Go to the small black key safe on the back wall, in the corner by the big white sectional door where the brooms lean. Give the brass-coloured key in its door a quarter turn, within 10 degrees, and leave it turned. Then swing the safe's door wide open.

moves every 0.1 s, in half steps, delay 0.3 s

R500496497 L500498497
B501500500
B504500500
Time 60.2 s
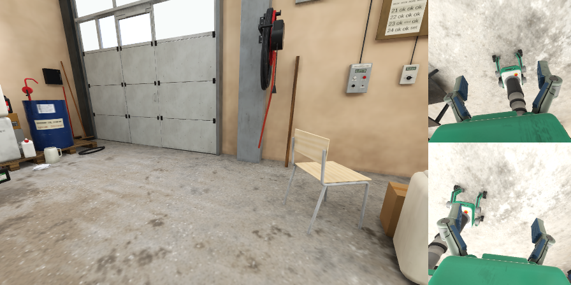C514 R999512000500600500546500589116e999415000 L999512000500600500546500589116e999426000

B508500500
L500498497 B513500500
B517500500
B521500499
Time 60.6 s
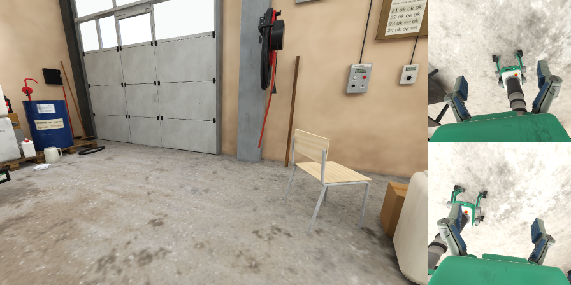C514 R999512000500600500546500589116e999415000 L999512000500600500546500589116e999427000

B525499499
B530499499
B534500500
B537500499
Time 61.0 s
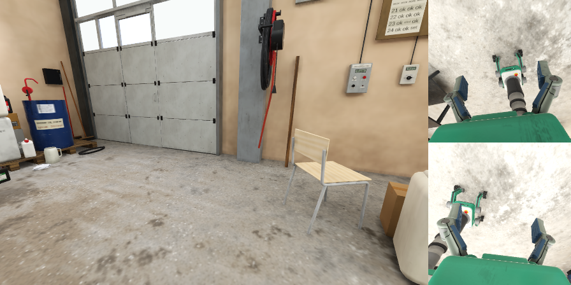C514 R999512000500600500546500589116e999415000 L999512000500600500546500589116e999427000

B541500499
R502496496 B545499499
B548499499
B551499499
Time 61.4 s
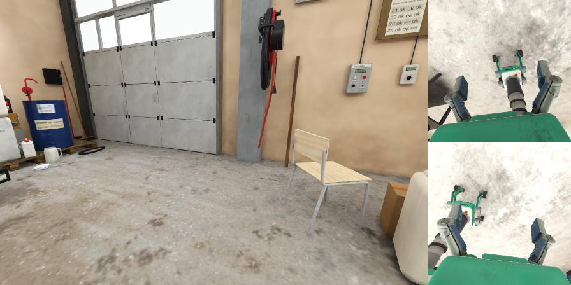C514 R999512000500600500546500589116e999415000 L999512000500600500546500589116e999427000

B555500499
B558499499
B561499499
B563499499
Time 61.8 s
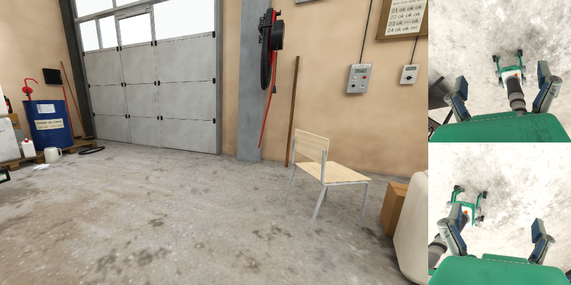C514 R999512000500600500546500589116e999415000 L999512000500600500546500589116e999426000

B566500499
B568499499
B571499498
B572499498
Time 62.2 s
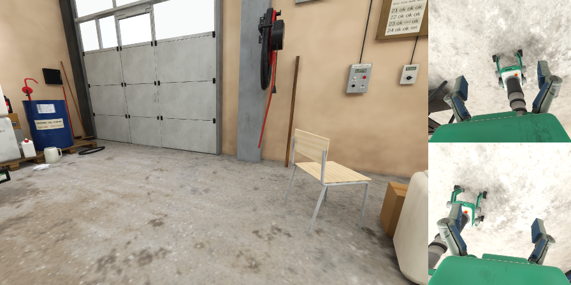C514 R999512000500600500547500588116e999415000 L999512000500600500546500589116e999426000

B574499498
B575499499
B577499499
B578499499
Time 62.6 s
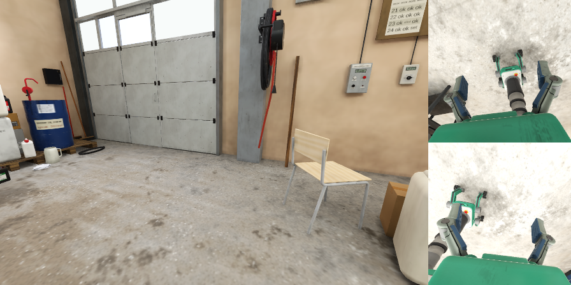C514 R999512000500600500547500588116e999415000 L999512000500600500547500588116e999426000

B579499498
B580499498
B580499498
B580499499
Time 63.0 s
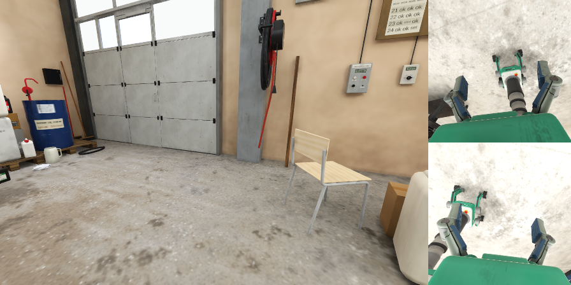C514 R999512000500600500547500588116e999415000 L999512000500600500547500588116e999426000

B580499499
B579499498
B579499498
B578499498
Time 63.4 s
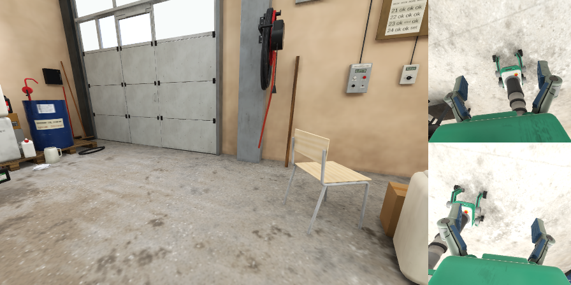C514 R999512000500600500548500588116e999415000 L999512000500600500548500588116e999426000

B577499499
B576499499
B575499499
B573499498
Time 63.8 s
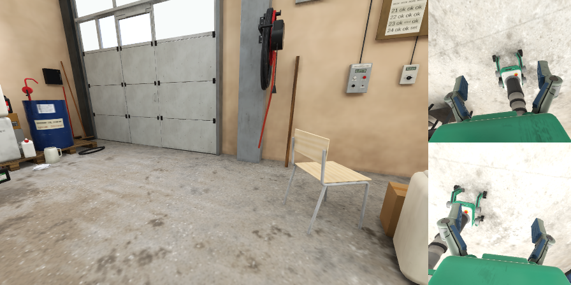C514 R999512000500600500548500588116e999415000 L999512000500600500548500588116e999426000

B570499498
B568499499
B566500499
B564500499
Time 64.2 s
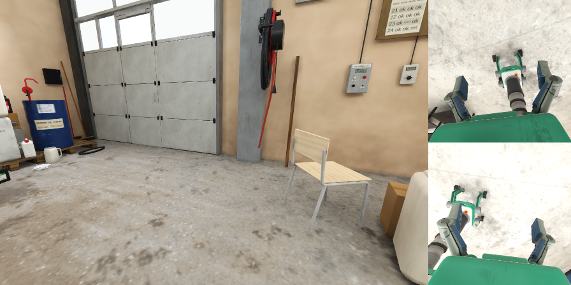C514 R999512000500600500549500587116e999415000 L999512000500600500548500587116e999426000

B561499499
L502496496 B558499499
B555499499
B552499499
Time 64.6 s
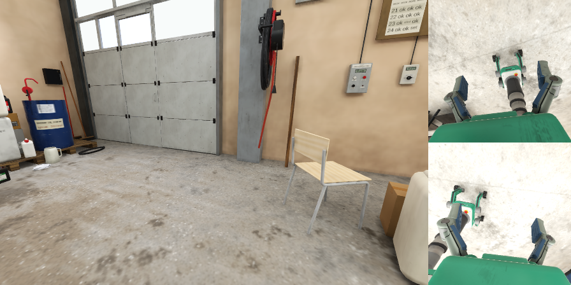C514 R999512000500600500549500587116e999415000 L999512000500600500549500587116e999426000

B549499499
B545500499
B541500499
B537500499
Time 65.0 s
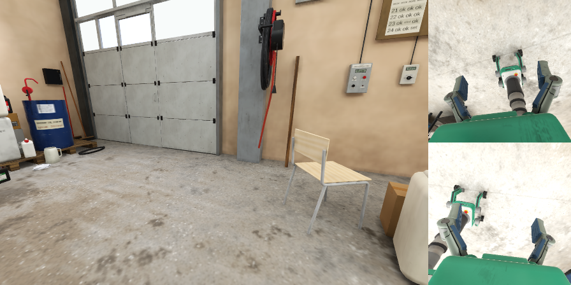C514 R999512000500600500549500587116e999415000 L999512000500600500549500587116e999426000

B534499499
B530499499
B526499500
B521500500
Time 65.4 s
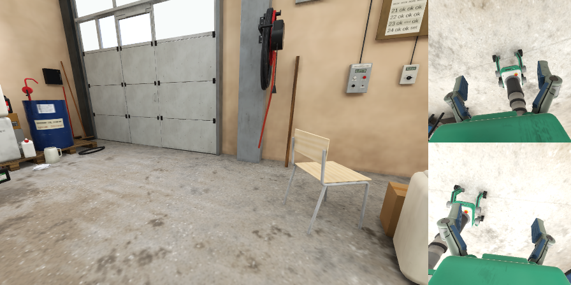C514 R999512000500600500549500587116e999415000 L999512000500600500549500587116e999426000

B517500500
B513500499
B509500500
B505500500
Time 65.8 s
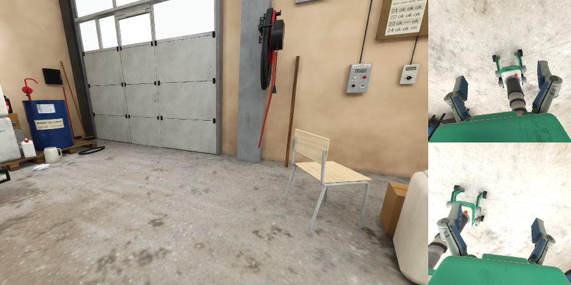C514 R999512000500600500549500587116e999415000 L999512000500600500549500587116e999426000

B503500500
B504500500
B507500500
B512500499
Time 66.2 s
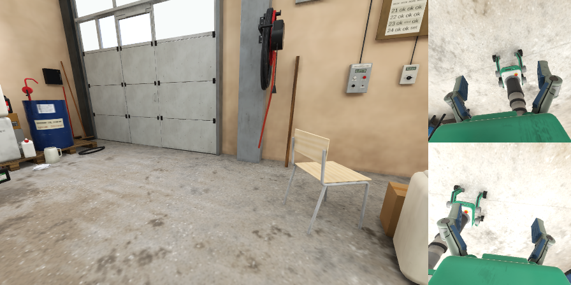C514 R999512000500600500549500587116e999415000 L999512000500600500549500587116e999426000

B517500499
B521500499
B525500499
B529500499
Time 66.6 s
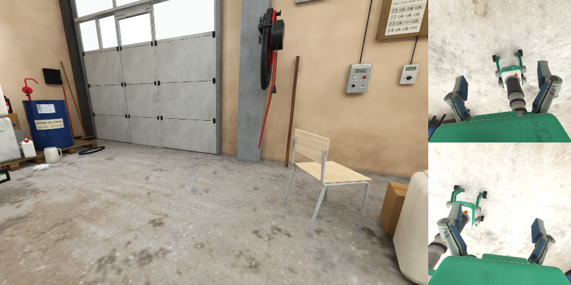C514 R999512000500600500550500587116e999415000 L999512000500600500549500587116e999426000

B533500499
B536500499
B540501498
B544501498
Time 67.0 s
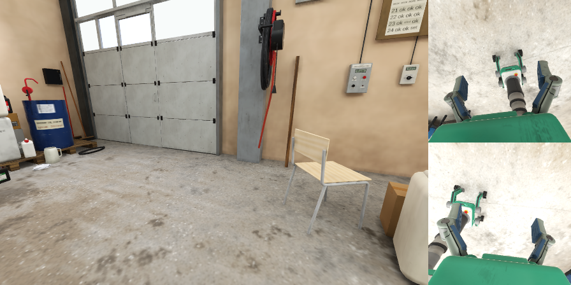C514 R999512000500600500550500587116e999415000 L999512000500600500550500587116e999426000

B548500498
B551500498
B554500498
B557500498
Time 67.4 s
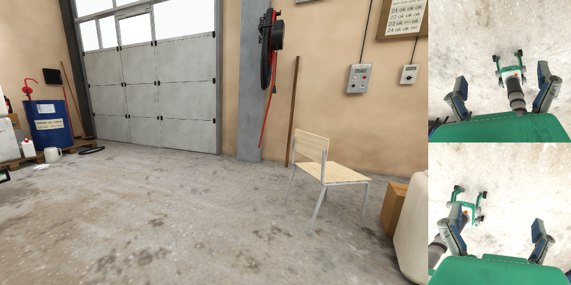C514 R999512000500600500550500586116e999415000 L999512000500600500550500587116e999426000

B560500498
B563500497
B566500497
B568500498
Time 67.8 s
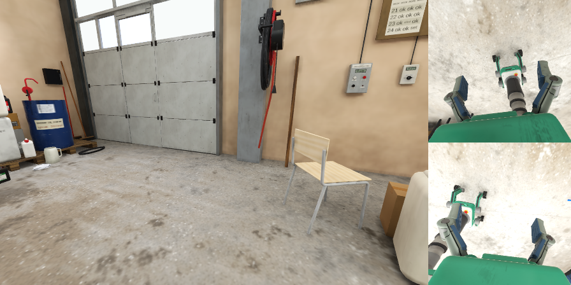C514 R999512000500600500551500586116e999415000 L999512000500600500551500586116e999426000

B570500498
B572500497
B574501497
B575501497
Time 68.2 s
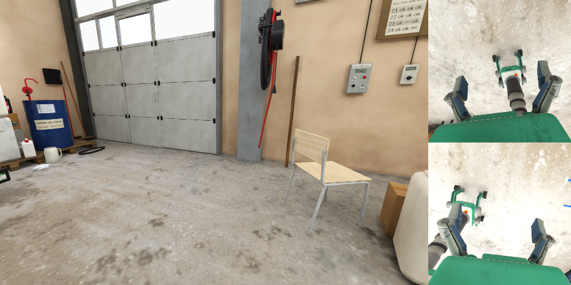C514 R999512000500600500551500586116e999415000 L999512000500600500551500586116e999426000

B576500497
B578500497
B579500497
B579500497
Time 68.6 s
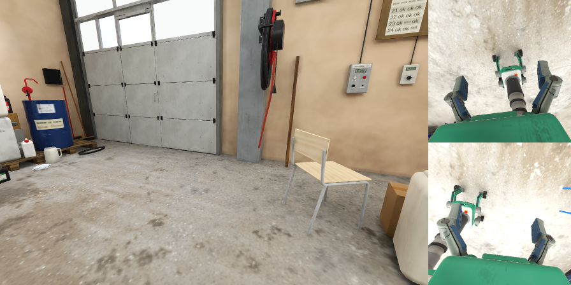C514 R999512000500600500552500585116e999415000 L999512000500600500552500585116e999426000

B579500497
B580500497
B580500497
B580500497
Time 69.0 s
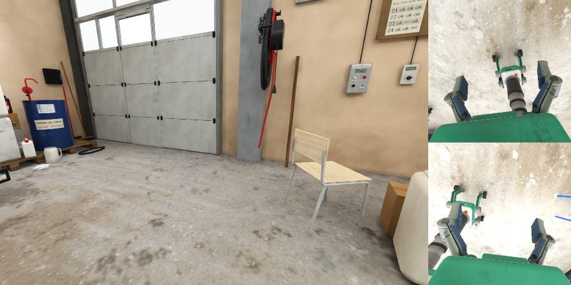C514 R999512000500600500553500585116e999415000 L999512000500600500553500585116e999426000

B579500497
B579500497
B577500497
B576500497
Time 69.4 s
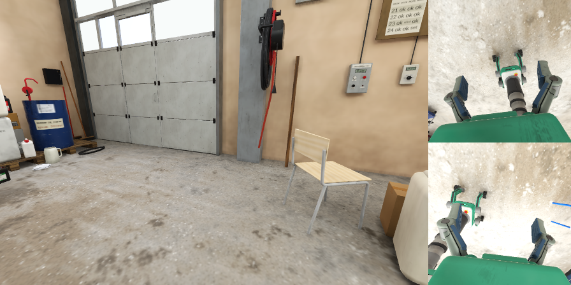C514 R999512000500600500554500584116e999415000 L999512000500600500553500584116e999426000

B575500497
B574501497
B572501497
B570500497
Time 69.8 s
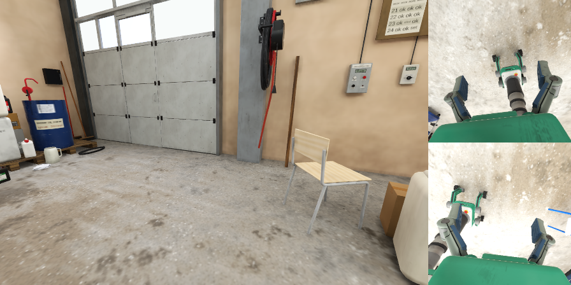C514 R999512000500600500554500584116e999415000 L981512000500600500554500584116e999426000

B568500497
B566500498
B563500498
B560500498
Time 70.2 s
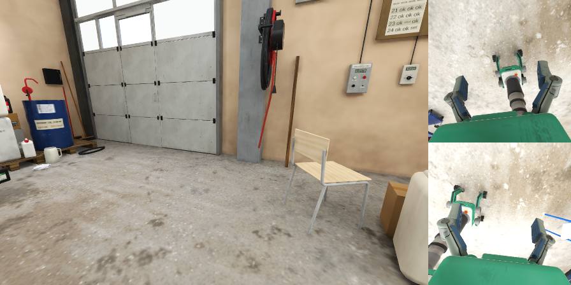C514 R999512000500600500555500584116e999415000 L956512000500600500555500584116e992426000

B557500498
B554500498
B551500498
B547501498
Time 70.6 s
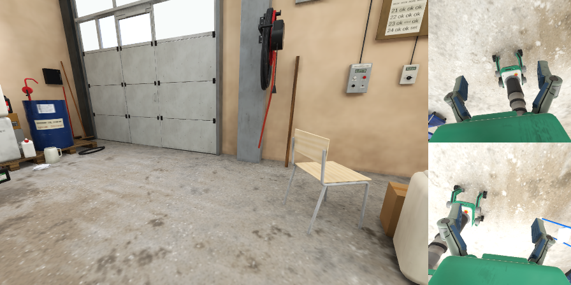C514 R997512001500600500556500583116e999415000 L935512000500600500555500583116e969426000

B544500498
B541500498
B537500499
B532500499
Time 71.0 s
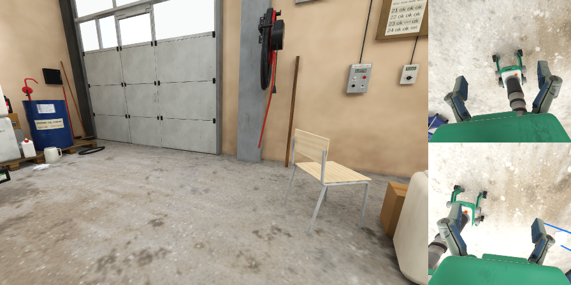C514 R980512013500600500556500583116e999415000 L918512000500600500556500583116e952426000

B529500499
B525500499
B521500499
B517500499
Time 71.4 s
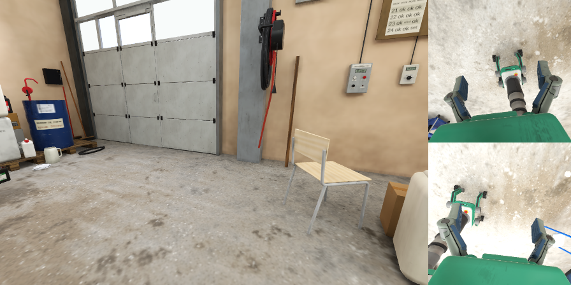C514 R968512022500600500556500583116e999415000 L906512000500600500556500583116e938426000

B513500499
B508500500
hold
B502500500
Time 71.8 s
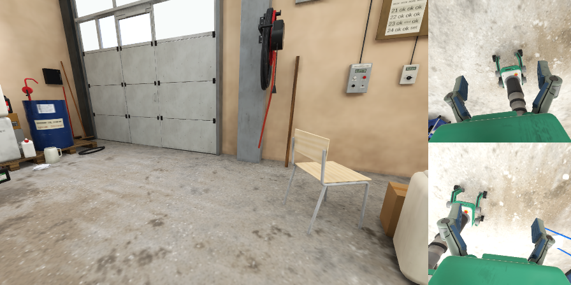C514 R962512026500600500557500582116e999415000 L899512000500600500556500583116e931426000

B504500499
B509500499
B513500499
B517500499
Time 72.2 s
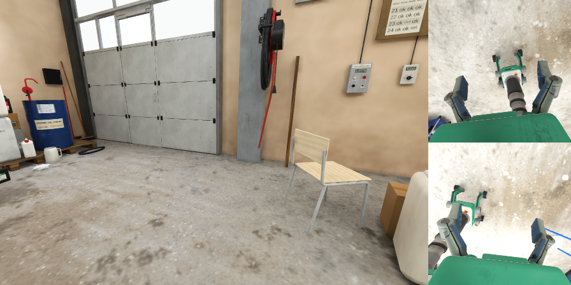C514 R961512027500600500557500582116e999415000 L898512000500600500557500582116e929426000

B521500499
B526500499
B530501498
B534501498
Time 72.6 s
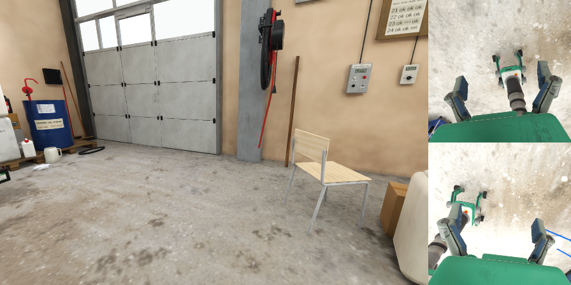C514 R956512031500600500557500582116e999415000 L893512000500600500557500582116e925426000

B538500498
B542500498
B545500497
B548500497
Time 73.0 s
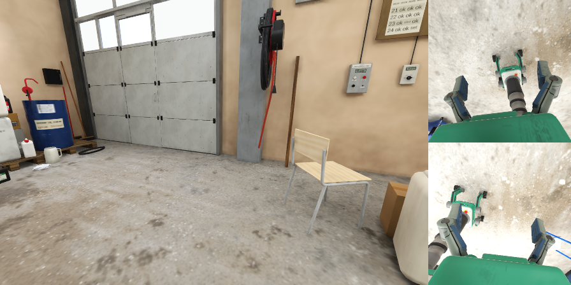C514 R946512038500600500557500582116e999415000 L883512000500600500557500582116e915426000

B552500497
B556500497
B558500496
B561500496
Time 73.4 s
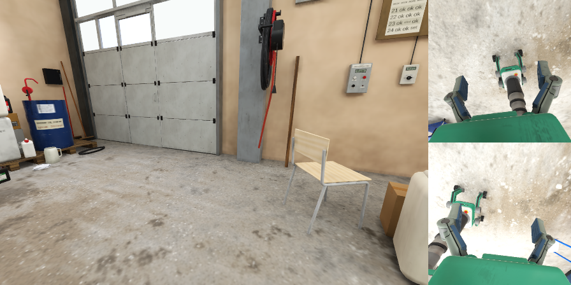C514 R932512050500600500558500582116e997415008 L868512000500600500558500582116e900426000

B564500496
B567500496
B569500496
B571500496
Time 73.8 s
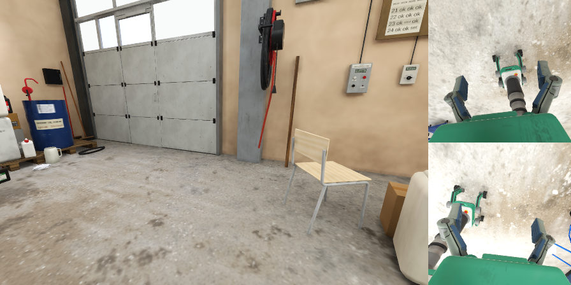C514 R913512064500600500559500581116e978415022 L849512000500600500559500581116e880426000

B572500496
B574500496
B576500496
B577500495
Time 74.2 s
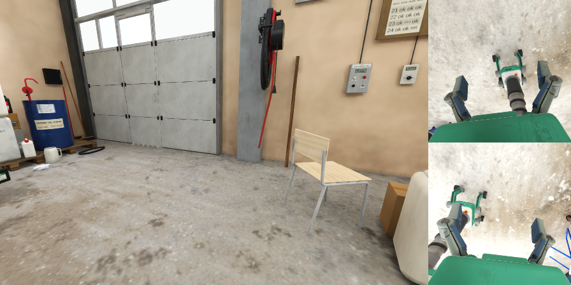C514 R892512082500600500560500580116e956415038 L826512006500600500560500580116e857426000

B578501495
B579501495
B580500495
B580500495
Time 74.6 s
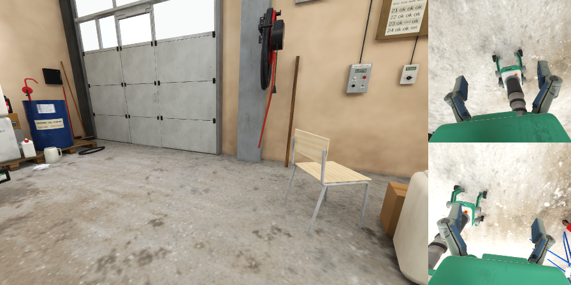C514 R868512101500600500561500579116e933415057 L802512027500600500561500579116e832426000

B580500496
B580500496
B580500495
B579500495
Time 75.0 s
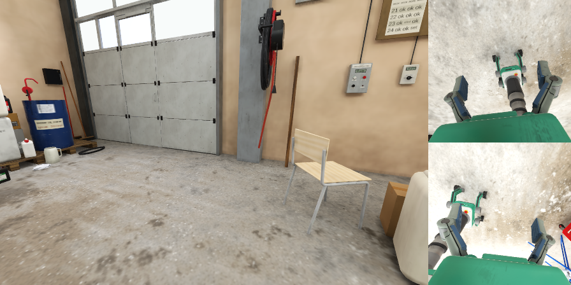C514 R844512122500600500562500579116e908415077 L776512048500600500562500579116e806426000

B578500495
B577500496
B575500496
B574500496
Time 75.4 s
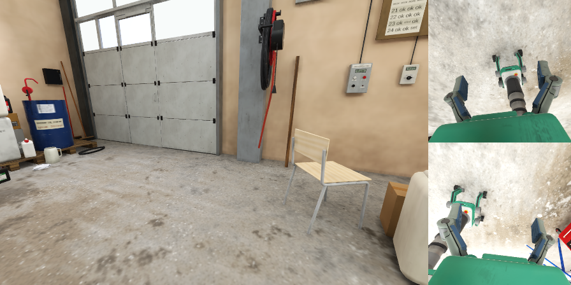C514 R820512143500600500563500578116e883415097 L751512070500600500563500578116e780426000

B572500495
B570500495
B568500496
B566500496
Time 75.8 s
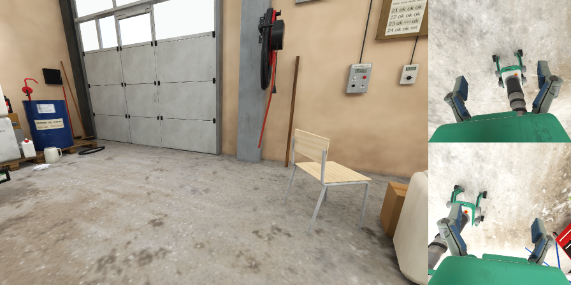C514 R798512163500600500564500577116e860415116 L728512091500600500564500577116e755426013

B564500496
B561500497
B558501497
B554501497
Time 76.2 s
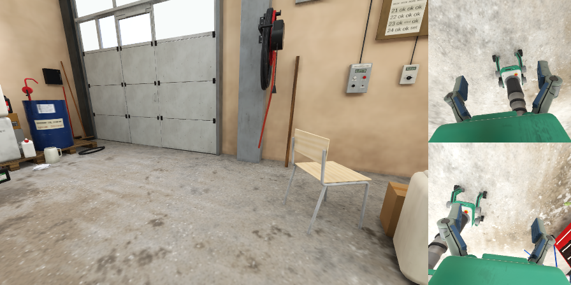C514 R778512182500600500565500576116e840415134 L708512111500600500565500576116e734426032

B551500497
B548500497
B544500497
B541500497
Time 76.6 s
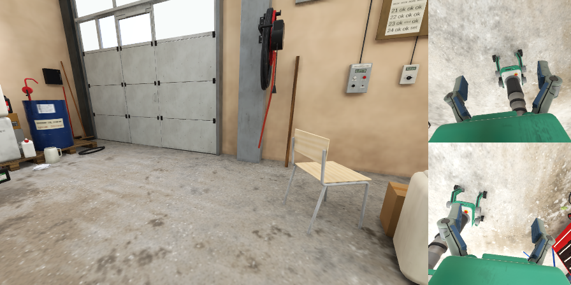C514 R761512197500600500565500576116e822415150 L690512127500600500565500576116e715426048

B537500498
B533500498
B529500498
B525500499
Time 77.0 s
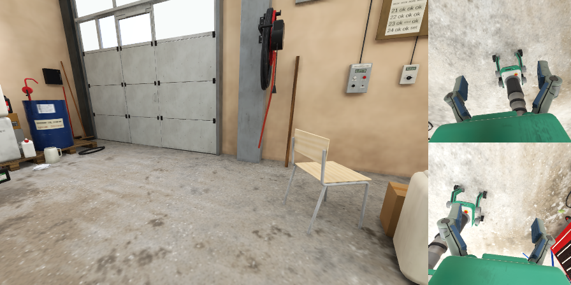C514 R749512209500600500566500575116e809415162 L677512140500600500566500575116e701426061

B521500499
B516500499
B512500499
B508500500
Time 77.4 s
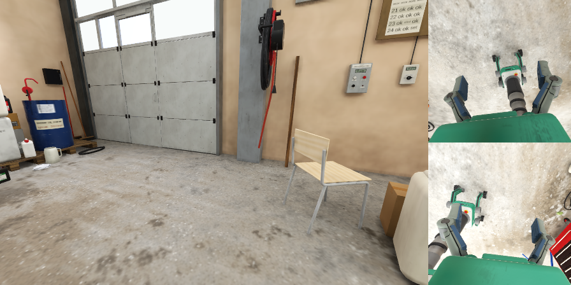C514 R741512217500600500566500575116e800415170 L669512148500600500566500575116e691426070

hold
B502500500
B505500499
B509500499
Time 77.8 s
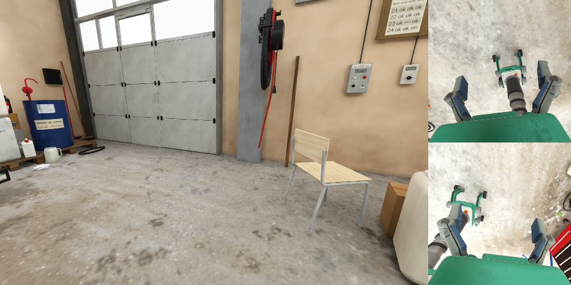C514 R738512220500600500567500575116e796415174 L666512151500600500566500575116e687426074

B513500499
B518500499
B522500498
B526500498
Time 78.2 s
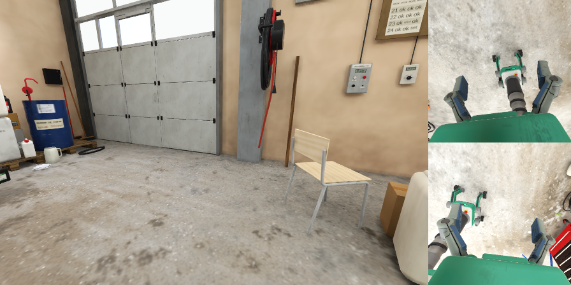C514 R736512222500600500567500575116e794415175 L664512153500600500567500575116e686426075

B530500498
B534500497
B538499497
B542499497
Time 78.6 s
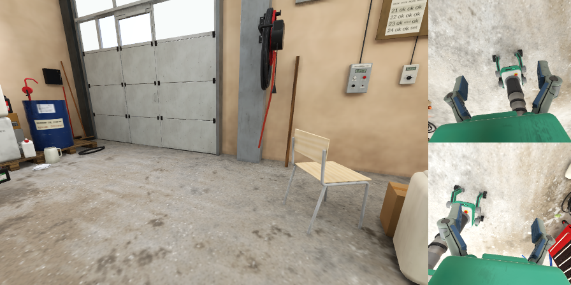C514 R730512229500600500567500574116e788415181 L657512160500600500567500574116e679426082

B546499497
B549500496
B552500496
B555500495
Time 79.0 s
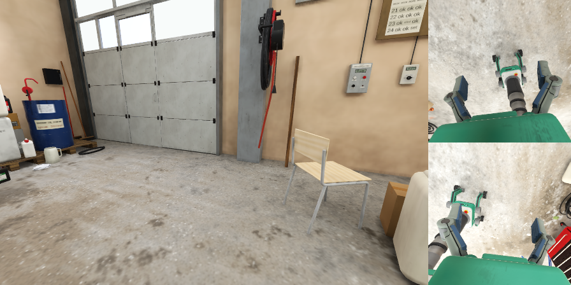C514 R719512240500600500568500574116e778415191 L646512172500600500568500574116e668426093

B559499495
B562499495
B564499495
B566499495
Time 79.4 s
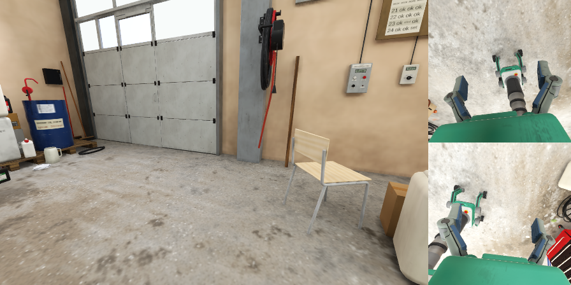C514 R705512255500600500569500573116e764415205 L631512188500600500569500573116e653426108

B569499495
B571499495
B573499494
B575499494
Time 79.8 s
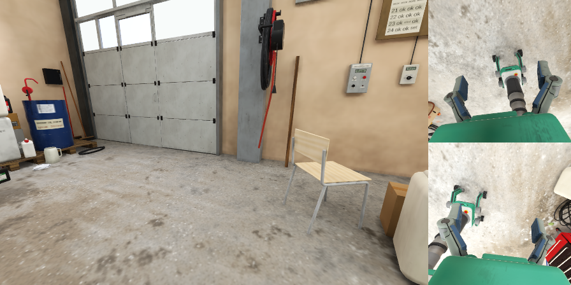C514 R688512275500600500570500572116e746415223 L613512208500600500570500572116e634426128

B576499494
B577499494
B578499494
B579499494
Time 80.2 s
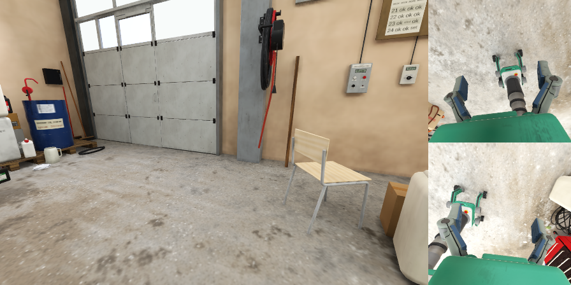C514 R669512297500600500571500571116e727415244 L593512232500600500571500571116e613426151

B580499494
B580499494
B580499494
B580499494
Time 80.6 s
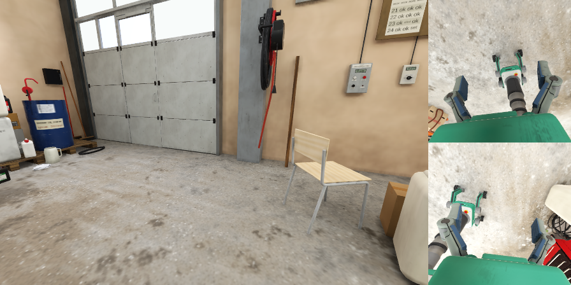C514 R649512320500600500572500569116e706415267 L572512257500600500572500569116e590426175

B579499494
B578499494
B578499494
B577499494
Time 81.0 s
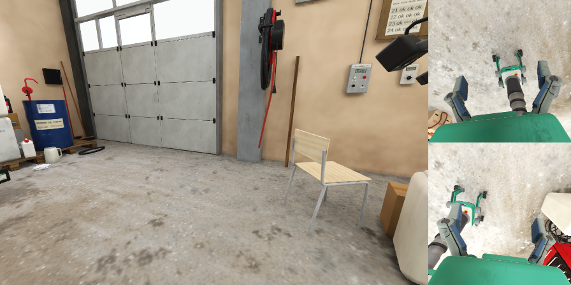C514 R629512345500600500573500568116e685415291 L551512283500600500573500568116e568426201

B576499494
B574499494
B572499494
B570499494
